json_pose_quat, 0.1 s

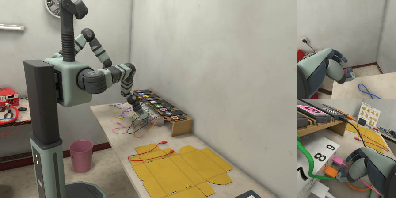R 503 -218 22, 42 -19 -89, -40 -92 1, 15, tips 16 19 91, 14 56 92, 6 37 63, -8 34 56. L 526 257 204, 50 0 -87, 0 -100 0, 11, tips 15 -23 90, 15 -56 92, 5 -37 62, -9 -34 55. Base. Camera -461 -1015 647, 72 61 -33, 66 -75 8
{"right": {"position": [0.503, -0.218, 0.022], "rotation": [0.053, 0.951, -0.197, 0.232], "gripper": 0.015, "thumb": [0.016, 0.019, 0.091], "index": [0.014, 0.056, 0.092], "middle": [0.006, 0.037, 0.063], "ring": [-0.008, 0.034, 0.056]}, "left": {"position": [0.526, 0.257, 0.204], "rotation": [0.001, 0.967, 0.000, 0.256], "gripper": 0.011, "thumb": [0.015, -0.023, 0.090], "index": [0.015, -0.056, 0.092], "middle": [0.005, -0.037, 0.062], "ring": [-0.009, -0.034, 0.055]}, "base": [0.000, 0.000, 0.000]}

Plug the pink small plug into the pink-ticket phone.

{"right": {"position": [0.495, -0.216, 0.037], "rotation": [0.054, 0.951, -0.197, 0.232], "gripper": 0.014, "thumb": [0.014, 0.020, 0.090]}, "left": {"rotation": [0.001, 0.966, 0.000, 0.257], "middle": [0.005, -0.037, 0.063]}}
